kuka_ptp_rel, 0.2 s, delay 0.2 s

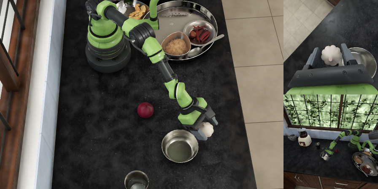R joints -36 69 61 46 17 114, 413 337 101, 40 53 -75, 79 -61 0, 57. Camera 1074 167 1373, -54 -3 -84, 4 100 -5

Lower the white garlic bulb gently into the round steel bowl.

PTP_REL {A1 2.60, A2 0.87, A3 -0.02, A4 1.60, A5 0.77, A6 -4.09}
GRIP(55.4)
